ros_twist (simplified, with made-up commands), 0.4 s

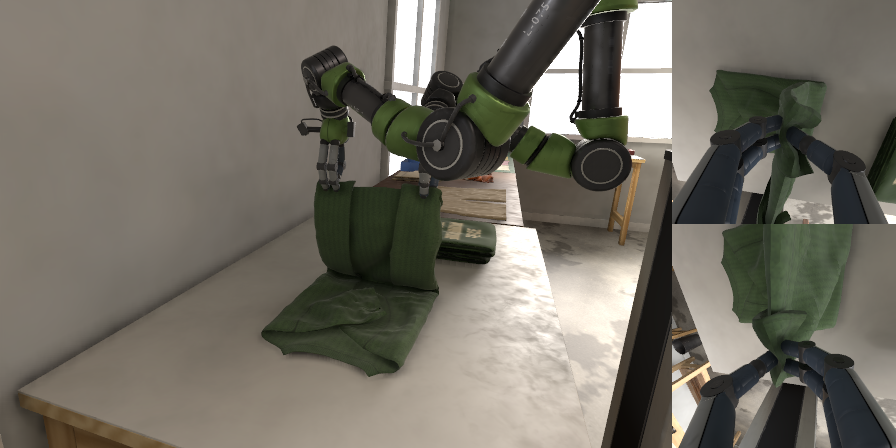R 338 -96 258, -1 30 -95, 0 -95 -30, 1, tips 0 -14 145, 12 5 145, -12 5 145. L 539 -94 257, 0 10 -100, 0 -100 -10, 1, tips 0 10 143, 12 -9 146, -12 -7 146. Base. Camera 202 779 431, 34 -90 -27, -93 -36 2

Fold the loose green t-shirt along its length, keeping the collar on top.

right_twist: {linear: {x: 0.003, y: 0.053, z: -0.045}, angular: {x: -0.22, y: -0.01, z: 0.00}}
right_gripper: {position: 0.000}
right_thumb: {thumb_x: 0.000, thumb_y: 0.000, thumb_z: 0.000}
right_index: {index_x: 0.000, index_y: 0.000, index_z: 0.000}
right_middle: {middle_x: 0.000, middle_y: 0.000, middle_z: 0.000}
left_twist: {linear: {x: 0.002, y: 0.049, z: -0.047}, angular: {x: -0.20, y: 0.00, z: 0.00}}
left_gripper: {position: 0.000}
left_thumb: {thumb_x: 0.000, thumb_y: 0.000, thumb_z: 0.000}
left_index: {index_x: 0.000, index_y: 0.000, index_z: 0.000}
left_middle: {middle_x: 0.000, middle_y: 0.000, middle_z: 0.000}
cmd_vel: {linear: {x: 0.000, y: 0.000}, angular: {z: 0.000}}
